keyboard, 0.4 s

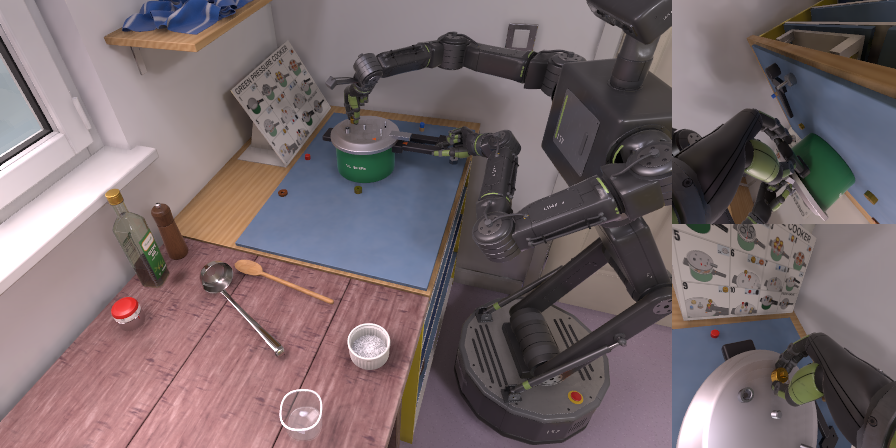R 6 706 1274, 0 100 0, -29 0 96, 17, tips 16 30 124, 24 62 125, 6 63 125, -10 43 56, -22 42 51. L 248 762 1142, -91 30 28, -36 -27 -89, 23, tips 15 -28 124, 24 -65 125, 6 -67 125, -10 -43 56, -22 -42 51. Base. Camera 877, -5 67 74, 100 7 0

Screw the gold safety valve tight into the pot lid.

R> q1 x1 thumb 0 -14 4 index 1 6 2 middle 0 8 3 L> x15
